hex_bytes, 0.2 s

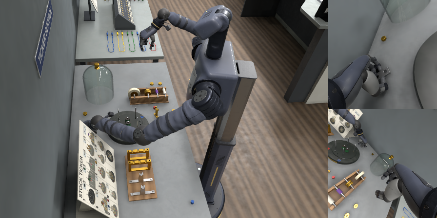R -28 979 1517, -1 100 0, -90 -1 -44, 23, tips 15 21 124, 15 73 125, 7 44 74, -10 40 66, -21 39 59. L -321 1317 1102, 0 100 0, 74 0 -67, 8, tips 17 -31 106, 18 -64 107, 6 -44 64, -10 -41 57, -21 -40 52. Base. Camera 1311, 5 70 71, 100 -8 0

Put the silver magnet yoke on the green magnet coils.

800800800800800800C328008008008008008008008008008008008008008008007F87FF759800800800FFF8008008008008008008007F37F57F47F77FB7FC7F57F3800800800
